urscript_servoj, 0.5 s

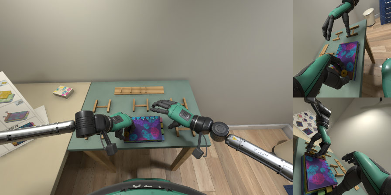R joints 0 57 -37 120 -66 9 104, 378 -63 91, 37 52 -77, 44 63 64, 96, tips 14 -17 121, 21 100 126, 4 103 126, -13 102 123, -30 99 105. L joints 51 63 -87 131 33 -45 33, 326 88 47, 0 0 -100, -67 74 0, 20, tips 22 -27 124, 24 -65 126, 5 -59 124, -10 -43 56, -22 -42 51. Torso joints 333. Base. Head 0 48. Camera 98 0 565, 64 0 -77, 0 -100 0
servoj([-0.0026, 0.9868, -0.6474, 2.1003, -1.1553, 0.1540, 1.8178]) # right
rq_move(0) # right
set_thumb([0.014, -0.017, 0.121]) # right
set_index([0.021, 0.100, 0.126]) # right
set_middle([0.004, 0.103, 0.126]) # right
set_ring([-0.013, 0.102, 0.123]) # right
set_little([-0.030, 0.099, 0.105]) # right
servoj([0.8868, 1.0959, -1.5097, 2.2792, 0.5789, -0.7822, 0.5840]) # left
rq_move(202) # left
set_thumb([0.022, -0.027, 0.124]) # left
set_index([0.024, -0.065, 0.126]) # left
set_middle([0.005, -0.059, 0.124]) # left
set_ring([-0.010, -0.043, 0.056]) # left
set_little([-0.022, -0.042, 0.051]) # left
set_torso([0.333])
set_base([0.000, 0.000, 0.0000])
set_head([-0.0016, 0.8336])

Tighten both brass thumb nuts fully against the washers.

servoj([-0.0966, 1.0711, -0.4266, 2.0902, -1.0127, 0.1565, 1.8137]) # right
set_thumb([0.015, -0.014, 0.122]) # right
set_index([0.021, 0.107, 0.124]) # right
set_middle([0.004, 0.108, 0.125]) # right
set_ring([-0.013, 0.108, 0.120]) # right
set_little([-0.028, 0.105, 0.102]) # right
servoj([0.9307, 1.2148, -1.4202, 2.3886, 0.6259, -0.7860, 0.6376]) # left
rq_move(62) # left
set_thumb([0.015, -0.002, 0.125]) # left
set_index([0.024, -0.090, 0.125]) # left
set_middle([0.007, -0.091, 0.126]) # left
set_ring([-0.010, -0.041, 0.065]) # left
set_little([-0.021, -0.040, 0.058]) # left
set_base([0.000, 0.000, -0.0002])
set_head([-0.0046, 0.8327])
